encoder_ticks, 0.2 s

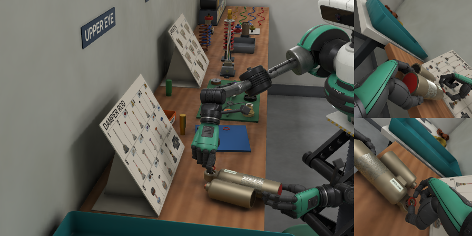R joints 82 0 -57 53 63 -66 -16, 650 97 49, -1 -1 -100, 54 84 -1, 10, tips 17 29 107, 18 64 108, 6 44 64, -10 42 58, -21 41 52. L joints -13 25 2 119 3 -4 109, 524 234 24, 70 -72 -4, -72 -70 0, 49, tips 16 -12 125, 24 -76 125, 8 -74 126, -10 -43 56, -22 -42 51. Torso joints 173. Base. Camera 1161 1252 767, -30 -87 -40, -94 33 0
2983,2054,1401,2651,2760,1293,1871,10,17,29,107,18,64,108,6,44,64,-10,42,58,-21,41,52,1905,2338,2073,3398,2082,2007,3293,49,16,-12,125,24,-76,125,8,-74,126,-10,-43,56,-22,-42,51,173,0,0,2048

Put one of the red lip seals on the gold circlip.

2980,2055,1400,2653,2757,1300,1872,0,17,32,105,19,61,106,6,44,64,-10,42,58,-21,41,52,1903,2339,2074,3396,2083,2010,3294,34,19,-56,112,21,-51,118,6,-56,120,-10,-43,56,-21,-41,52,173,0,0,2048
